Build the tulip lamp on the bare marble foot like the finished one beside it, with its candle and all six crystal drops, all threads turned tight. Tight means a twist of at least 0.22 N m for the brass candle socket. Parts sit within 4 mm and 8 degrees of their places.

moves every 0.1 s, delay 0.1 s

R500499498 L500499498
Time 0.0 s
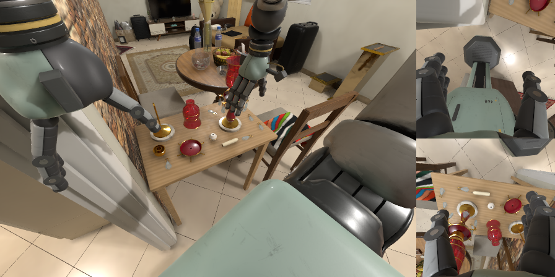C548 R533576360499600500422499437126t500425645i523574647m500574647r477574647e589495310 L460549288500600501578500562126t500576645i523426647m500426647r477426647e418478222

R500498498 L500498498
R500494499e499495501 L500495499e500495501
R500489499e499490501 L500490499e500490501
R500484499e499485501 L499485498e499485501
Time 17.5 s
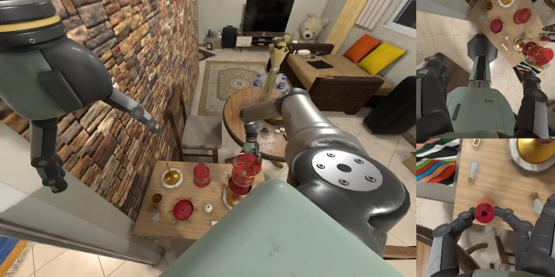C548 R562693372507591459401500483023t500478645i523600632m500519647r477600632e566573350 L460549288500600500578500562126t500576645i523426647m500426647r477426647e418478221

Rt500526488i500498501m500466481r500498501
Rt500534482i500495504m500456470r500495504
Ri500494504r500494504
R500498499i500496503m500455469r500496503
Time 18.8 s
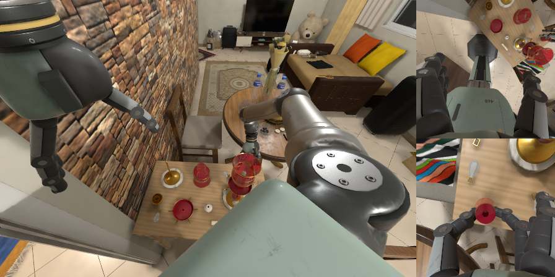C548 R562693372507591459401500483018t500481644i523585642m500517646r477585642e566573350 L460549288500600500578500562126t500576645i523426647m500426647r477426647e418478221

R494486499
R486478498501502501500
R474470498502505501500i500497501r500497501
R462465496502508501500
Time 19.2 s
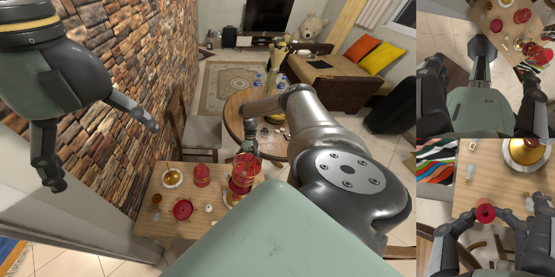C548 R557686372506591459401500485018t500481644i523582644m500517646r477582644e569570349 L460549288500600500578500562126t500576645i523426647m500426647r477426647e418478221

R451463497502511501500
R447462497502514501500i500498501r500498501
R444463498502516500500
R444463499502518500500
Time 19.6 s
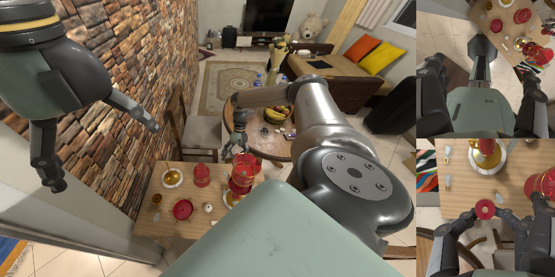C548 R535671372497593462400499504018t500481644i523578645m500517646r477578645e572563349 L460549288500600500578500562126t500576645i523426647m500426647r477426647e418478221

R443464500502518501500
R442465501501518501500e483487507
R442467499500518501500e479487508
R441469497500518501500e478492507 Le502501502
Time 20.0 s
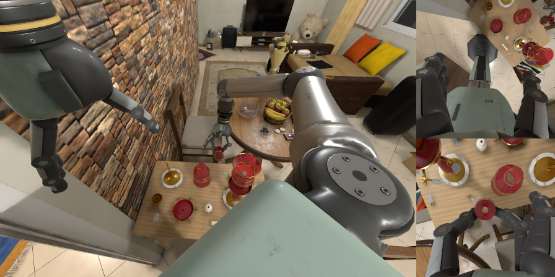C548 R510656373487593466405498530018t500481644i523578645m500517646r477578645e569558351 L460549288500600500578500562126t500576645i523426647m500426647r477426647e418478221

R439473493499518501500e477495506
R437476491499518501500
R436478490499518501500
R437483486498518501500
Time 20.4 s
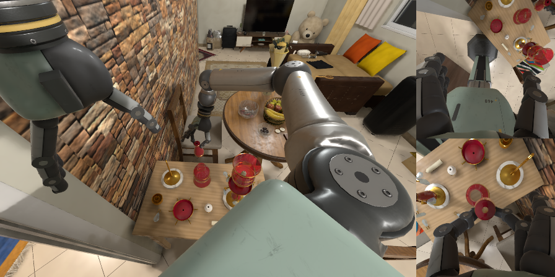C548 R483645371478592469416498554018t500481644i523578645m500517646r477578645e559555353 L460549288500600500578500562126t500576645i523426647m500426647r477426647e418478221

R439485486498518502500
R448489488498515501500
R460491490499512501500
R475495493499508501500
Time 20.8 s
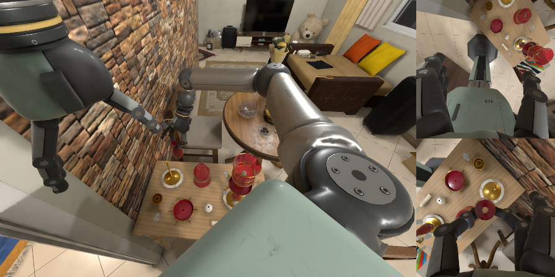C548 R458640366470591472431499573018t500481644i523578645m500517646r477578645e547557355 L460549288500600500578500562126t500576645i523426647m500426647r477426647e418478221

R488497496
R496497498500501500500
hold
R500498498
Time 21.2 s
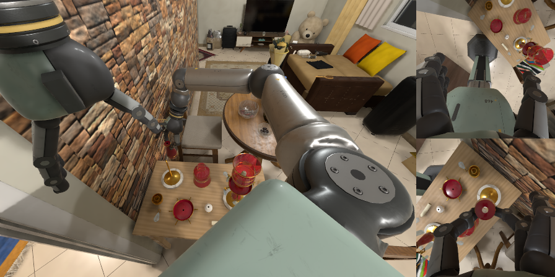C548 R453639365468591473435500576018t500481644i523578645m500517646r477578645e543558355 L460549288500600500578500562126t500576645i523426647m500426647r477426647e418478221

hold
hold
R496498497499500502500
R491499495497500504500e497503499
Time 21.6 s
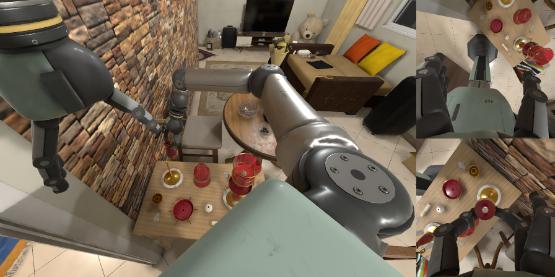C548 R453639365468591473435500576018t500481644i523578645m500517646r477578645e543558355 L460549288500600500578500562126t500576645i523426647m500426647r477426647e418478221

R485500492495500507500e497505499
R482501491494500508500
R486504493496500506500
R492506495498500503500
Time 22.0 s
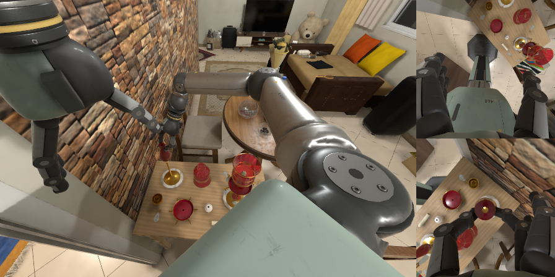C548 R447640362459585467435499576018t500481644i523578645m500517646r477578645e542560355 L460549288500600500578500562126t500576645i523426647m500426647r477426647e418478221

R498506497
R500505498
R500504498
R501504498
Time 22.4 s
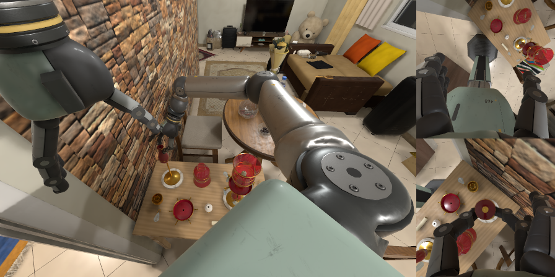C548 R445643362458584466435498576018t500481644i523578645m500517646r477578645e541563355 L460549288500600500578500562126t500576645i523426647m500426647r477426647e418478222

hold
hold
hold
hold
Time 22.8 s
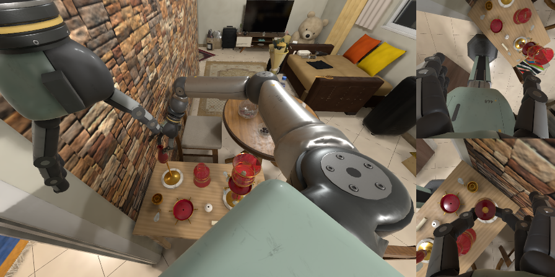C548 R445643362457584466435498576018t500481644i523578645m500517646r477578645e541563355 L460549288500600500578500562126t500576645i523426647m500426647r477426647e418478222

R502503498
R501502497
R501501497
R501500498500500500500
R502499499
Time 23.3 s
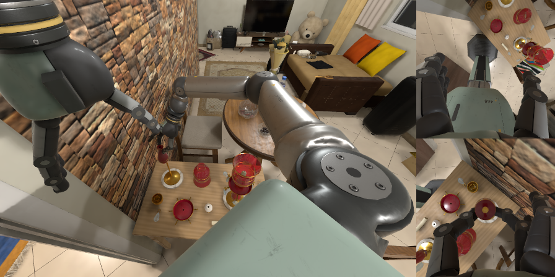C548 R445642362457584466435498576018t500481644i523578645m500517646r477578645e541563355 L460549288500600500578500562126t500576645i523426647m500426647r477426647e418478222

R501499499
R501498499
R502497498
R500497498
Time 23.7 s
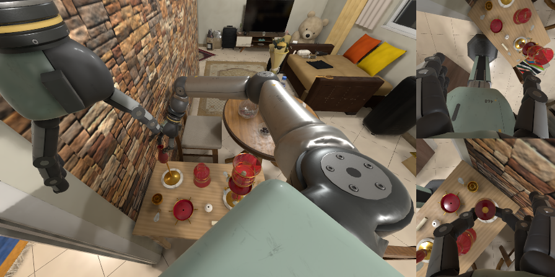C548 R446642362457584466435498576018t500481644i523578645m500517646r477578645e542563355 L460549288500600500578500562126t500576645i523426647m500426647r477426647e418478222

R498496497
hold
R500498497
R500500498
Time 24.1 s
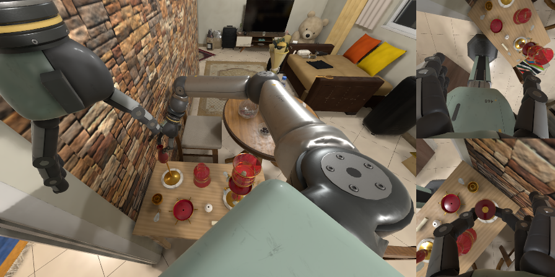C548 R445642361457584466435498576018t500481644i523578645m500517646r477578645e542563355 L460549288500600500578500562126t500576645i523426647m500426647r477426647e418478221

R500501498
hold
R500500498t500530485m500454468
R501501499
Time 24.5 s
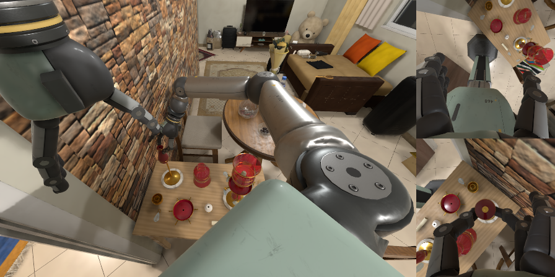C548 R445642361457584466435498576018t500481644i523578645m500517646r477578645e542563355 L460549288500600500578500562126t500576645i523426647m500426647r477426647e418478221

hold
R501500500
R500499499
R499499498
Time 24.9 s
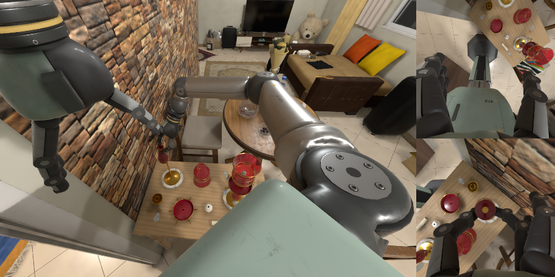C548 R445642362457584466435498576018t500481644i523578645m500517646r477578645e542563355 L460549288500600500578500562126t500576645i523426647m500426647r477426647e418478222

R498499498
R498497499
hold
hold
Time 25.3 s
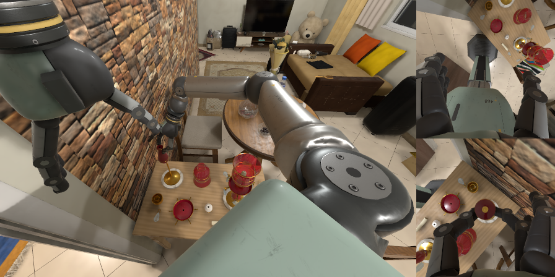C548 R445642362458584466435498576018t500481644i523578645m500517646r477578645e541563355 L460549288500600500578500562126t500576645i523426647m500426647r477426647e418478222

R499497499
hold
hold
R500500498
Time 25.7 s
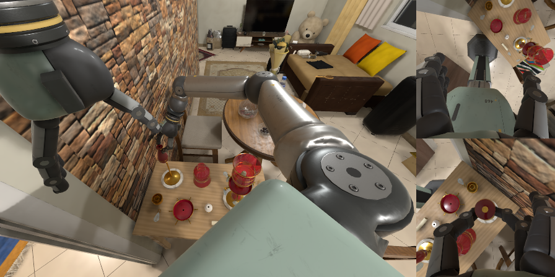C548 R444642362457584466435498576018t500481644i523578645m500516646r477578645e541563355 L460549288500600500578500562126t500576645i523426647m500426647r477426647e418478221

R500501498
R500501498
hold
R501501499
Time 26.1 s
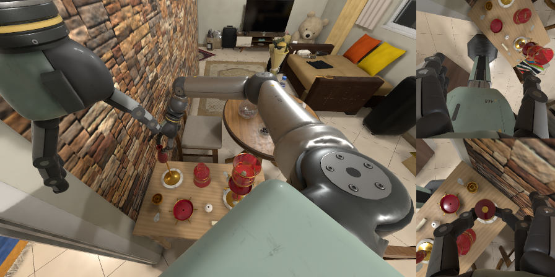C548 R444642362457584466435498576018t500481644i523578645m500517646r477578645e541563355 L460549288500600500578500562126t500576645i523426647m500426647r477426647e418478222

R502500499
R502499500
R502499500
R501498499
